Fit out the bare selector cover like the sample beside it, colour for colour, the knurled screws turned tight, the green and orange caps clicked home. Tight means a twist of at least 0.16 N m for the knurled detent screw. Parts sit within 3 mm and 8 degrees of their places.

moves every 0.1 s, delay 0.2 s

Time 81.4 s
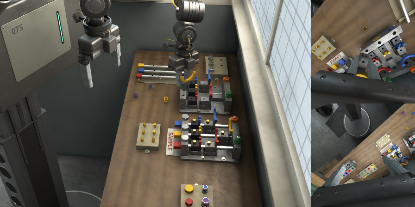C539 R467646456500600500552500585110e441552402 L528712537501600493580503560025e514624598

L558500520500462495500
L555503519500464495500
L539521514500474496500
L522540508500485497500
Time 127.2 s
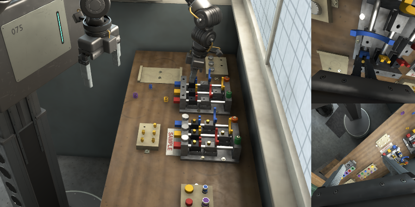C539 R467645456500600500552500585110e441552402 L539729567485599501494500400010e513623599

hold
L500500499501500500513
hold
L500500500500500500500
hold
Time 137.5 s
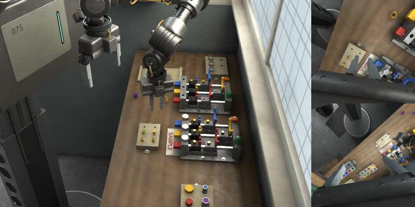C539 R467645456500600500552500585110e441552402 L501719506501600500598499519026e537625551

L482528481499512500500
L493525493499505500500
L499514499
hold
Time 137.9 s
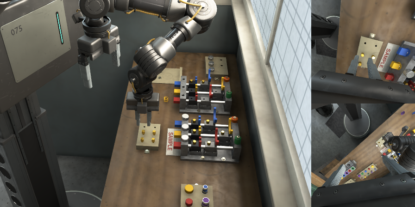C539 R466646456500600500552500585110e441552402 L491726495500600500600500495026e537634528

hold
hold
hold
hold
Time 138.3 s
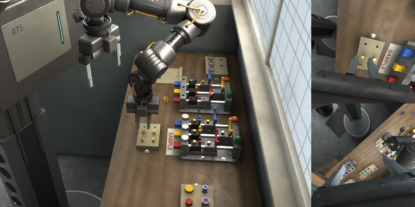C539 R467645456500600500552500585110e441552402 L491730495500600500600500494026e536637528

L499509500500500500497
L499517500501500500500
L499518500
L500512499
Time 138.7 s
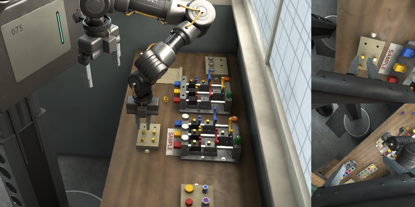C539 R467645456500600500552500585110e441552402 L491732495500600500600500494023e536638528

L499506500
L500502500500500500476
hold
L500500500
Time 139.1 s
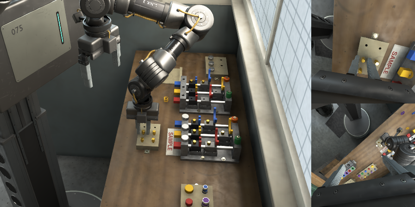C539 R467645456500600500552500585110e441552402 L491736494500600501600500494023e535643528

hold
L500498500
L500488500
L501474502500502500500
L507463509500507500500
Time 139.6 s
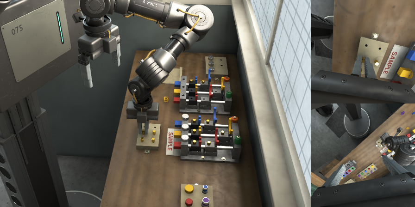C539 R467646456500600500552500585110e441552402 L491736495500600501600500494010e535642529

L515459517500513500500
L524467528500521500500e506465547
L531479536500528500500e500474564
L534491541500532501500e493484575
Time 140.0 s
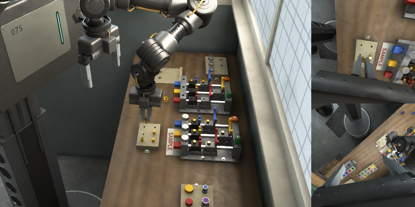C539 R467645456500600500552500585110e441552402 L495721499500600500598500481010e538632533

L536497542500533500500e486492575
L536500542500533500500e481494571
L535500542500533500500e477493564
L535500541500533500500e476491557
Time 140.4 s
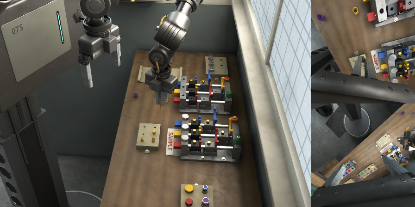C539 R467646456500600500552500585110e441552402 L509717516500600500581500441010e534624561

L536499541500534499500
L537500542500534499500
L536500542500534500500
L536501541500533500500
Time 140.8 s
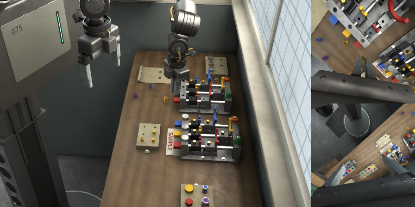C539 R467645456500600500552500585110e441552402 L521717531500600500551500414010e524621585

L534503539500532500500
L525511529500524499500
L515518518500515499500
L507515508500507499500
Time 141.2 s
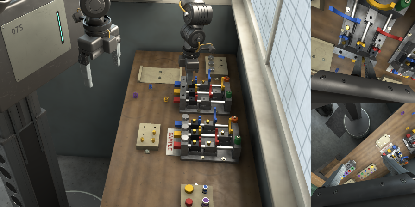C539 R467645456500600500552500585110e441552402 L536718550499600500504500400010e515620597

hold
L500500499500501500500
hold
hold
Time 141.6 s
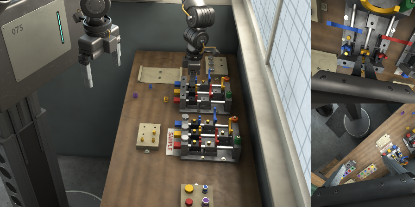C539 R467646456500600500552500585110e441552402 L539723553500600500495500400010e514622598

L499504499
L499509498
L499512499
L499511499
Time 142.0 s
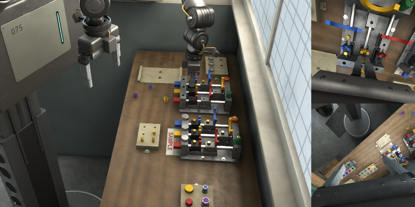C539 R467645456500600500552500585110e441552402 L539724553500600500494500400010e514622598

L499510500
L499509500
L500506500
hold
